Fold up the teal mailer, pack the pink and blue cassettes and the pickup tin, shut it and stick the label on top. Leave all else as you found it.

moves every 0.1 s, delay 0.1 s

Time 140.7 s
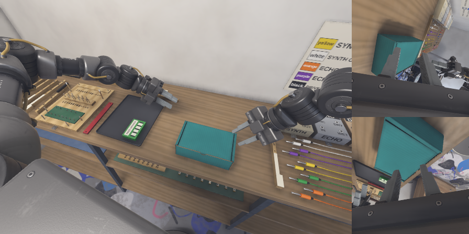C546 R562615326454586521527536411036e630538263 L510615374583553482551415487036e405550350 E530545

E641442
E622450
E594461
E558476
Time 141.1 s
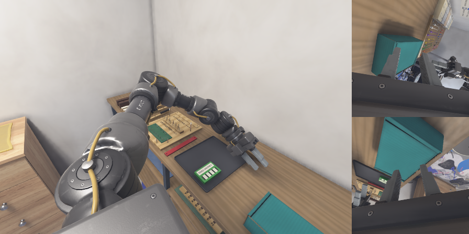C532 R606621274473586543473536411036e628543184 L588620343559553439536415461036e487555381 E564532

hold
hold
hold
hold
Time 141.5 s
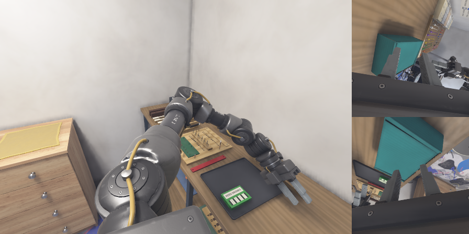C528 R612622258479586546461536415036e620545166 L604622329550553431530415456036e510557381 E572528

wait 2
R504490481510499491500 L494495483513503505492
R507479462521498482500 L488490468526505510500
R508470446528498477500 L483484456536507512500
R507468441529498477500e470521394 L481482454538508512500e549436468
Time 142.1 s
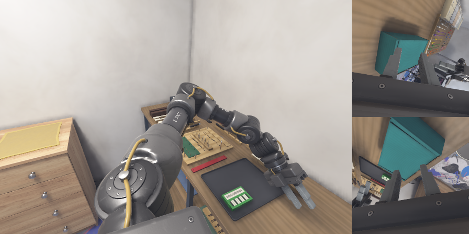C529 R613619251488582556466549420036e619546150 L603621322544565438533424444028e513550377 E572528

R507468444529498477500e458527398 L481482458538508512500e559430453
R506471453526498478500 L481484464537507513500e565429435
R505481471517499485500 L482484466536507513500e566433418
R503491487 L483482467535507512500
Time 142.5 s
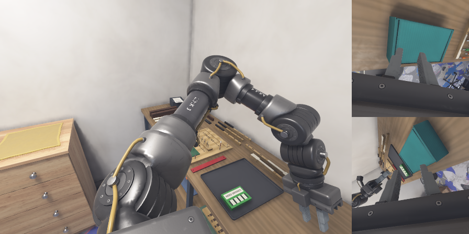C528 R616607231508556582489583445036e605556113 L596615308527593475535466413028e534526364 E572528

L489487477524505508500
L495495490
R499501503500500500500 L498500501502500501500
hold
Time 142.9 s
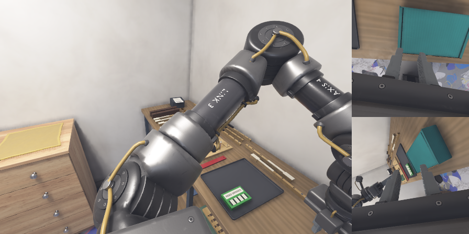C528 R616605228510550586494587451036e600558108 L591610299515599505531500405028e549510340 E572528

hold
E493502
E473511
E442524
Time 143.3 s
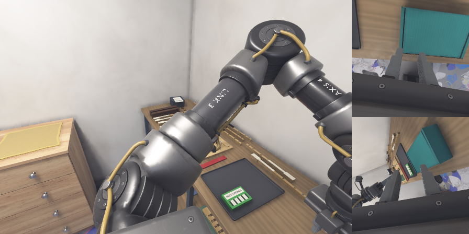C528 R616605228510550586494587450036e601558107 L591610299515599505532500405028e549510338 E572528

E408538
E379550
E361558
E353561
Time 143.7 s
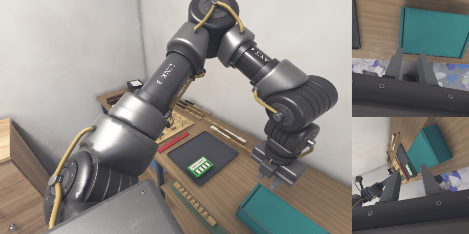C534 R612602258488550586507587451036e628556137 L569607319513599509554500416028e520507347 E557534

E360558
L500500500 E377551
E406539
E442525
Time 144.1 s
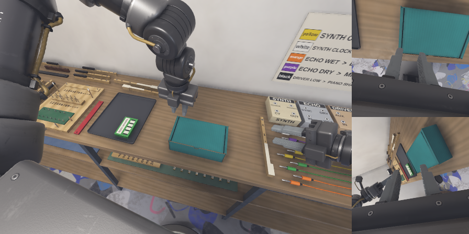C550 R569596323437550560536587466036e656549238 L497601345505599515595500468028e440501336 E519550

hold
hold
hold
hold
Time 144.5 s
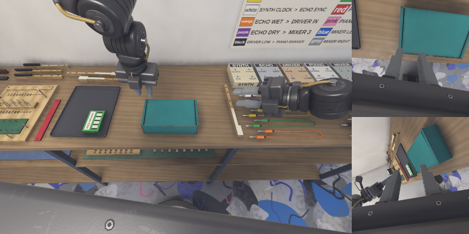C555 R549595336427550546542587473036e652548270 L474599343502599516599500488028e420500323 E507555

hold
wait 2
B500500503
B500500508
B500500515
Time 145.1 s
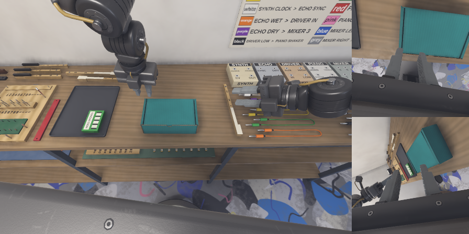C555 R548595336427550546542587474036e651548270 L474599343502599516599500488028e420499323 E507555

B500500522
B500500529
L499500500 B500500535
B500500540
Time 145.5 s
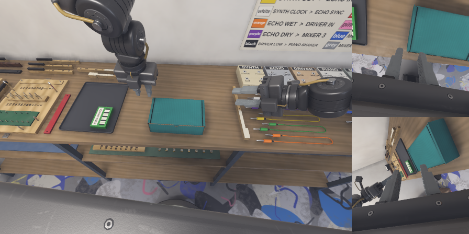C555 R548595336427550546542587474036e652548268 L474599343502599516599500488028e421499324 E507555

R499499500 B500500546
L499500500 B500500551
B500500556
R498500500 B500500560
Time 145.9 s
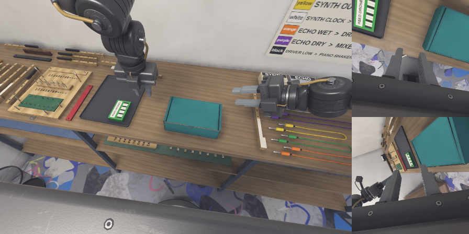C555 R548594336427550546542587474036e652548267 L474599343502599516599500488028e422499324 E507555

L499500499 B500500565
R499500500 B500500569
B500500573
L499499500 B500500577
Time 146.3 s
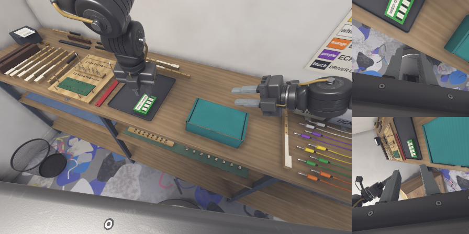C555 R548595336427550546542587474036e652548267 L473599343502599516599500488028e423500325 E507555

B500500580
B500500582
B500500584
B500500586
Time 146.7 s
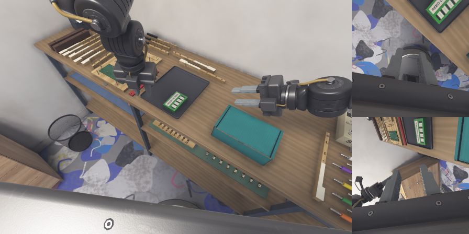C555 R548595336427550546542587473036e651548271 L473599343502599516599500488028e420499322 E507555

B500500586
B500500587
B500500587
R499500500 B500500586
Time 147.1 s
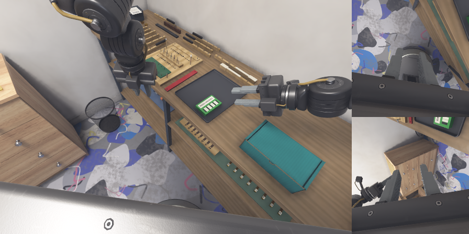C555 R548595336427550546542587473036e653548266 L473599343502599516599500488028e423499325 E507555

B500500585
L500500499 B500500585
B500500581
B500500578
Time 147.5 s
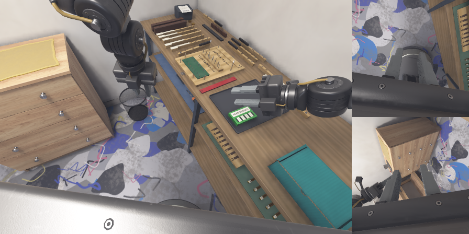C555 R548595336427550546542587473036e653548266 L473599343502599516599500488028e423499325 E507555

B500500577
B500500573
B500500569
B500500564
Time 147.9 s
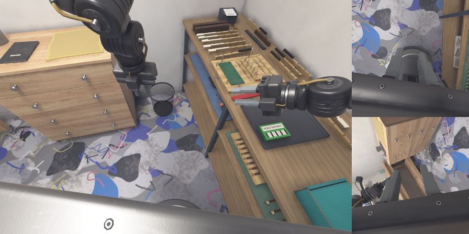C555 R548595336427550546542587473036e652548267 L473599343502599516599500488028e422499324 E507555

R501499499 B500500559
B500500556
L501500500 B500500550
B500500544
